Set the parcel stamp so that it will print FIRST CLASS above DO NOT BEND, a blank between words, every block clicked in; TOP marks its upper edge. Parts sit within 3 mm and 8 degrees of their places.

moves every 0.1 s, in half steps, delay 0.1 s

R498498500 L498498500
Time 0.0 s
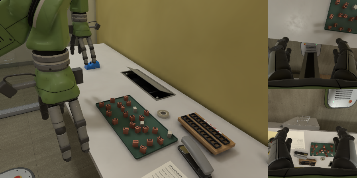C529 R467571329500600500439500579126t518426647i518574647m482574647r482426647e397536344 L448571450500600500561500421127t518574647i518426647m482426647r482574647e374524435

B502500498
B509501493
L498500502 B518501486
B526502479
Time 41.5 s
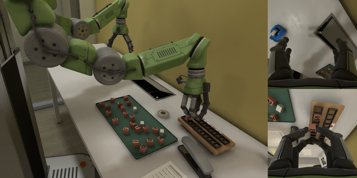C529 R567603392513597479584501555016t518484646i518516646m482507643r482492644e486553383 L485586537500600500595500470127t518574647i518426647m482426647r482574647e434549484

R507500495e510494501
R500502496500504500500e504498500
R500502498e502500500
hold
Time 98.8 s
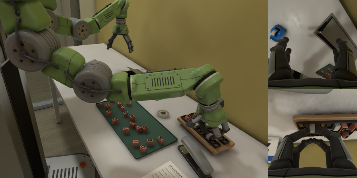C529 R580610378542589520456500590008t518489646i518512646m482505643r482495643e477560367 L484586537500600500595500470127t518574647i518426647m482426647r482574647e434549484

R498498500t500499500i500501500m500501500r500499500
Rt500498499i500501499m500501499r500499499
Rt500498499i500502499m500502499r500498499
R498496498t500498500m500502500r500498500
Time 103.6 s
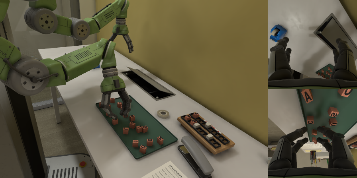C529 R492610399524588460587499549026t519479646i518521647m482521647r482479646e432554361 L484586537500600500595500470127t518574647i518426647m482426647r482574647e435549484

hold
R498500500
R498502500
R498514500
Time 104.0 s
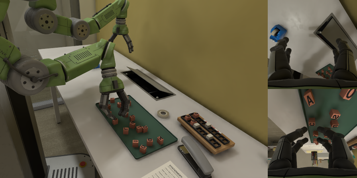C529 R491611399523589460587500549026t519479646i518521647m482521647r482479646e432554361 L484586537500600500595500470127t518574647i518426647m482426647r482574647e435549484

R498526500
R498526500
R498522498t500502500i500497500m500497500r500502500
R498512498t500504500i500495500m500495500r500505500
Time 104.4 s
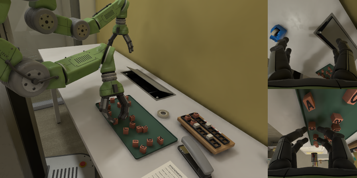C529 R491616399522589459587500549025t519479646i518521647m482521647r482479646e433556362 L484586537500600500595500470127t518574647i518426647m482426647r482574647e435549484

R498506498t500504500i500495500
Rt500504500i500496500m500495500r500505500
Rt500502500i500496499m500497499r500503499
Rt500505498i500491496m500493497r500507497
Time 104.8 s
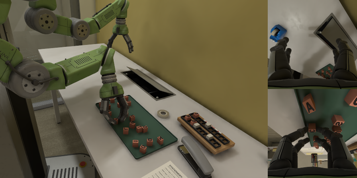C529 R491617399522589460587500549018t519483647i518517647m482515647r482484646e432556362 L484586537500600500595500470127t518574647i518426647m482426647r482574647e435549484

Rt500506498i500489496m500492497r500507497
Rt500508497i500489496m500492497r500508497
Rr500505499
Ri500490497
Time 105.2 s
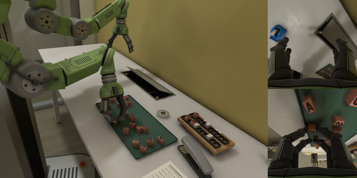C529 R491617399522589460587500549016t519484646i518515646m482507643r482492643e432556362 L484586537500600500595500470127t518574647i518426647m482426647r482574647e435549484

Rm500499500r500501500
hold
hold
R498492498
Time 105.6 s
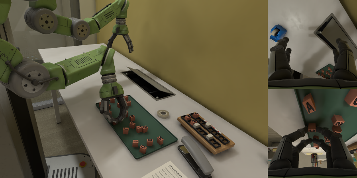C529 R491617399522589460587500549016t519484646i518515647m482507644r482493644e432556362 L484586537500600500595500470127t518574647i518426647m482426647r482574647e435549484

R498484498
R498472500
R500462500
R508450499
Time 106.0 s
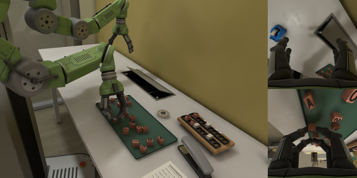C529 R491613399523589460587500549016t519484646i518515647m482507644r482493644e432555361 L484586537500600500595500470127t518574647i518426647m482426647r482574647e435549484

R523444497
R543450495e515498524
R563462494
R590478491500502500500
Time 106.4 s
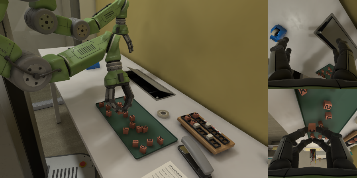C529 R498603399522589460587500549016t519484646i518515647m482507644r482493644e434553364 L484586537500600500595500470127t518574647i518426647m482426647r482574647e435549484

R610490489
R624498489500502500500
R630498490500502498500
R634498488
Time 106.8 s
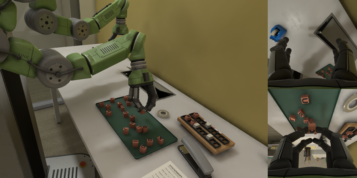C529 R522601397520589459588501547016t519484646i518515647m482507644r482493644e446555375 L484586537500600500595500470127t518574647i518426647m482426647r482574647e435549484

R634498488500502498500
R634500488
R634500490500500496500
R630502490500500496500
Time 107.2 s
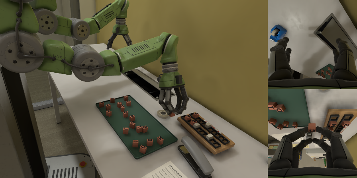C529 R551601395519589459589502545016t519484646i518515647m482507644r482493644e467553385 L484586537500600500595500470127t518574647i518426647m482426647r482574647e434549484

R620504491
R600504492500500496500
R577504493
R551502496
